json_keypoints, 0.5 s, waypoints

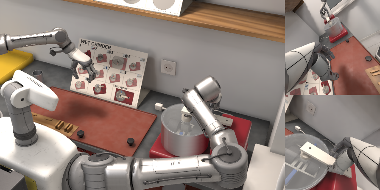R 661 -395 250, 1 -1 -100, 100 1 1, 31, tips 14 25 134, 26 71 135, 7 72 136, -11 46 60. L 656 229 239, 0 -1 -100, -22 98 0, 54, tips 13 -16 134, 26 -85 136, 7 -86 136, -11 -44 71. Base. Camera -503 -682 1197, 72 37 -59, 46 -89 1
{"right": {"points": [660.1, -393.9, 369.5, 635.8, -395.2, 249.3, 686.4, -394.8, 249.7], "thumb": [14.3, 24.8, 134.1], "index": [25.5, 71.2, 135.4], "middle": [6.9, 72.2, 135.5], "ring": [-11.1, 46.2, 60.3]}, "left": {"points": [656.2, 229.3, 358.6, 647.7, 264.7, 238.4, 663.9, 192.5, 238.8], "thumb": [12.8, -15.5, 133.9], "index": [25.8, -85.3, 135.6], "middle": [7.0, -86.0, 135.6], "ring": [-10.6, -43.5, 70.9]}, "base": [0.0, 0.0, 0.000]}

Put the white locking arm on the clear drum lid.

{"right": {"points": [659.4, -394.0, 363.8, 642.4, -395.3, 243.6, 678.6, -395.0, 243.9], "thumb": [14.3, 45.9, 129.1], "index": [24.5, 60.8, 132.5], "middle": [6.4, 62.3, 132.2], "ring": [-11.1, 46.3, 60.2]}, "left": {"points": [656.1, 229.4, 358.7, 647.5, 264.9, 238.5, 663.8, 192.5, 238.9], "thumb": [12.5, -15.2, 133.9], "index": [25.9, -86.0, 135.6], "ring": [-10.6, -43.5, 70.8]}, "base": [0.0, 0.1, 0.000]}
